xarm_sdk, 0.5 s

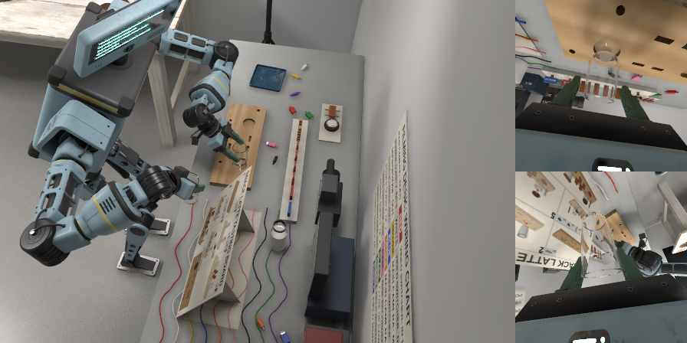R 402 -300 294, 27 60 -75, -91 42 1, 57. L 487 -9 105, 67 0 -74, 0 100 0, 72. Base. Camera 688 -1107 1492, -7 59 -80, 99 15 2
right.set_servo_cartesian([402.0, -299.7, 294.2, 179.3, 41.1, -115.3])
right.set_gripper_position(440)
left.set_servo_cartesian([486.9, -8.6, 105.4, 179.7, 41.9, 179.6])
left.set_gripper_position(556)
base.move(0.0, 0.0, 0.0)

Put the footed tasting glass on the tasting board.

right.set_servo_cartesian([425.7, -170.9, 269.4, 179.7, 41.5, -116.4])
right.set_gripper_position(403)
left.set_servo_cartesian([457.6, 41.3, 147.9, 179.7, 40.2, 179.5])
